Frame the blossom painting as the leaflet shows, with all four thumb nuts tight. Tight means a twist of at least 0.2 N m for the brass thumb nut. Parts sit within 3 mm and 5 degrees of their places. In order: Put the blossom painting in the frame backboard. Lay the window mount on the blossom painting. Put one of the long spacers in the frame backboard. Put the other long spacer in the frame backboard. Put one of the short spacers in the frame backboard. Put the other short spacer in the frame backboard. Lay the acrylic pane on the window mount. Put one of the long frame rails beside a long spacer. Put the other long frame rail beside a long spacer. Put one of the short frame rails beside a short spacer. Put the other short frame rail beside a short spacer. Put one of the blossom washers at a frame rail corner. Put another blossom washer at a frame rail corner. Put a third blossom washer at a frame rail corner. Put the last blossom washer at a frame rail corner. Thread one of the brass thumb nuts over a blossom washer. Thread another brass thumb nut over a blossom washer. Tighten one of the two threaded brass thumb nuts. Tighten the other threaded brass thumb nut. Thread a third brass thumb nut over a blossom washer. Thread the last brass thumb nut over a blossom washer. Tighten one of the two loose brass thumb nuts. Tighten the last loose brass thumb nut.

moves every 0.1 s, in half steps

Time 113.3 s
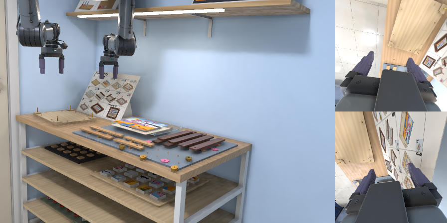C511 R414544710500600500563500578094e448495626 L353536646500600500563500578094e368491558

hold
R500498500 L500504500
Re500512500 L500512500e500512500
R500500500e498520502 L500518500e500520500
Re498522502 L500518500e500522500
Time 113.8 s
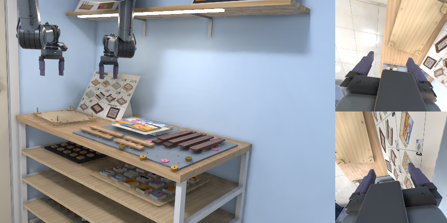C511 R414544710500600500563500578094e448497626 L353539646500600500563500578094e368493558

R500500500 L500512500e500514500
hold
hold
hold
R496504500500496500500
R484510499504484496500
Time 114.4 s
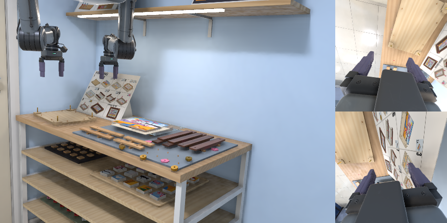C511 R413544710500600500562500579094e448499626 L353540646500600500563500578094e368495558

R468522494508468495500
R453536483509452493500e522500505
R436550466509438493500e524500508
R428560443508426497500e532498508
R433570417502422498500e536496506
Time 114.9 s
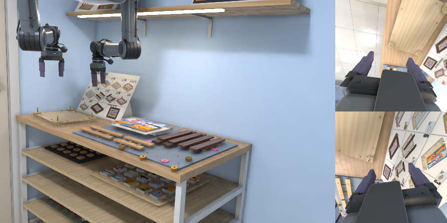C511 R399555702504599509516490598094e455499629 L353540646500600500563500578094e368495558

R447576394494422500500e534496506
R464572383488428501500e530496504
R483560389486442501500e526496502
R498544412488458501500e520498501
R502526446490476501500e510500499
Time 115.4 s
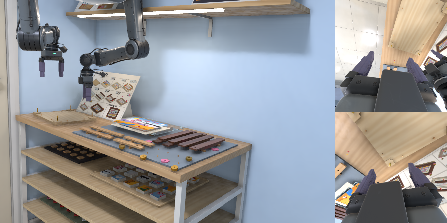C511 R391571676501600503461497592094e464497631 L353540646500600500563500578094e368495558

R501510480
R498500496498498500500
hold
hold
R501492490500496500468 L497506490500488500468
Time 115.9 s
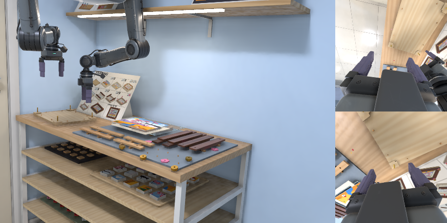C511 R391573671500600500454500589094e463497631 L353540646500600500563500578094e368495558

R502480474500490500500 L489514477500474500500
R503470456500484502500 L483526459500458500500
R503464448500482502500 L476534446500444500500
R505464450500482500500 L474538438500434500500
R503470460500484498500 L472540436500428500500
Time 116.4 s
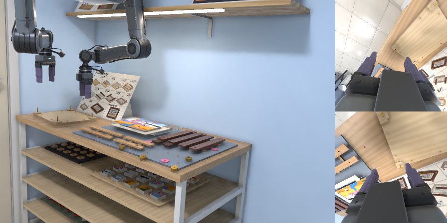C511 R392565660499600500442499582071e466497622 L348547635500600500523500597073e367497547

R502478472500488500500 L470540436500428500500
R501486482500492500500 L470540436500428500500
R503494490 L474538438500432500500
L476536442500438502500
L479528453500448502500
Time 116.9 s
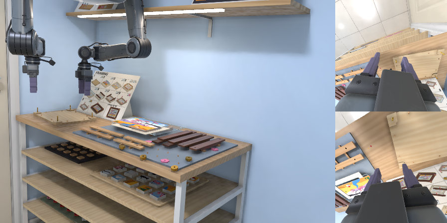C511 R392562656500600500437499578062e466496618 L340558618500600501458500591062e370499533

L483522461498458500500
L488516473498470500500
L493512484500482500500
L497506492500492500500
R500500500
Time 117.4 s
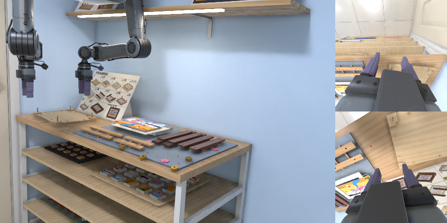C511 R392562656500600500437499578062e466496618 L337562611500600500437500577062e372499530

hold
hold
hold
B500500496
B500500489
B500499482
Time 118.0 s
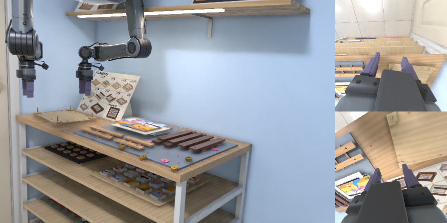C511 R393562656500600500438499579062e467496617 L338562612500600500438500578062e371499530

B500499474
B500499467
B501499460
B501499453
B500498447
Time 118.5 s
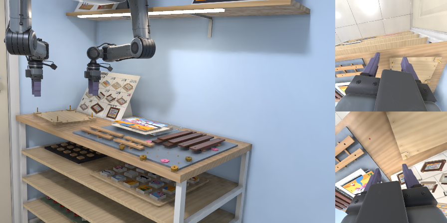C511 R405562660500600500449499586062e473496610 L344562623500600500449500586062e366499538

L502500500 B500498441
B501498437
B501498432
B501498428
B500498425
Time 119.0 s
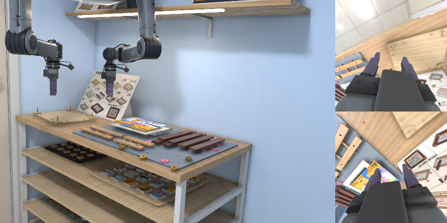C511 R428562661500600500472499596062e481496597 L359562641500600500472500596062e359499553

B500497422
B501497419
B501498418
B501498418
B500497419
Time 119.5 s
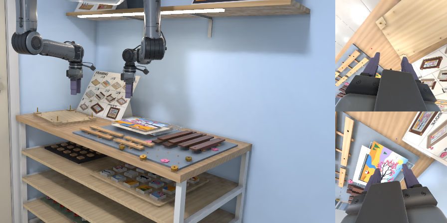C511 R455562655500600501503499600062e485496577 L383562657500600500503500600062e357499573

B500497419
B501498420
B501498422
B501498426
B500498430
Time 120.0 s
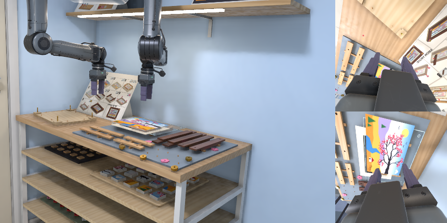C511 R476562643500600501530499595062e484496558 L408562664500600500530500595062e360499592

B500498433
B501498438
B501498444
B500498450
B500498455
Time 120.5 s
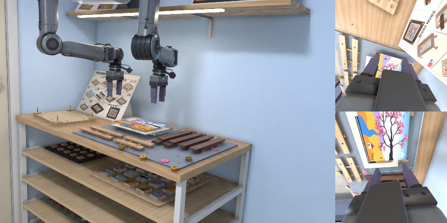C511 R493562627500600501554499584062e480496544 L433562665500600500553500585062e367499606

B501499462
B501499469
B500500477
B500500484
B500500492
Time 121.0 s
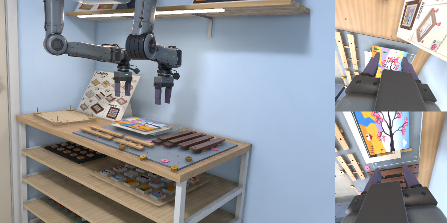C511 R498562618500600501562499578062e476496538 L443562663500600500562500578062e371499612

hold
hold
hold
hold
hold
R500508500e500508500 L500508500e500508500
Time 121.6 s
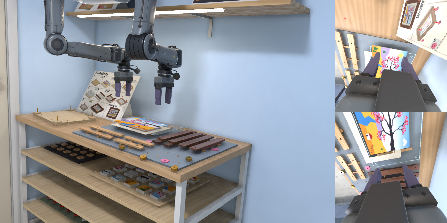C511 R498562618500600500563499578062e476496538 L443562663500600500563500578062e371499612

R500524500e500524500 L500524500e500524500
R500538500e502538500 L500538500e500538500
R500548500e510542497 L500548500e502542498
R500550500e514540495 L500550500e504540496
R500546500e510540497 L500546500e502540498
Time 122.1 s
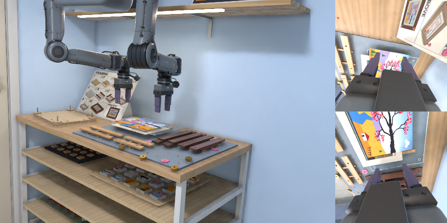C511 R499572618500600500563499578062e479505537 L443572663500600500563500578062e371508611

R500540500e498540500 L498540500e498540500
R500540500e498540500 L498540500e498540500
R498538500e498540500 L500538500e500540500
R500536500e496540502 L502536500e500540502
R500528500e480540505 L500526500e496540506
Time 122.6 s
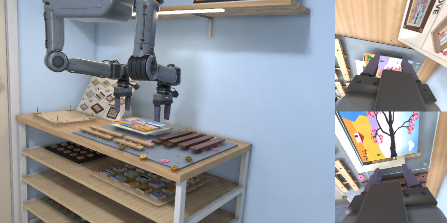C511 R498583618500600500563499578062e479517537 L443583663500600500563500578062e371519611

Re482526505 L498514500e496526506
Le498506502
hold
hold
L500500500
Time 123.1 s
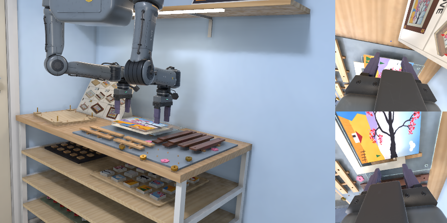C511 R498585618500600501563499578062e476520538 L443585663500600500563500578062e371522612

R500504500 L500502500
R498518502 L504516498
R496532502 L508532495
R498536502 L508536495
R498532502500500502500 L504532496
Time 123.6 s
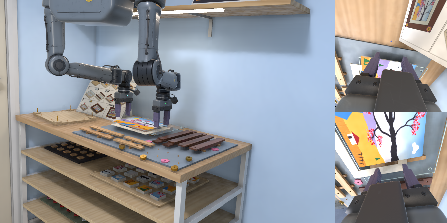C511 R498591619501600500563499578062e485519536 L444591662500600500563500578062e373522610

R494522504 L504522496
R492512505502500502500 L504512494498500498500
R492506505502500502500 L508504495498500496500
R489504507502500504500 L511502493
L511500493498502498500
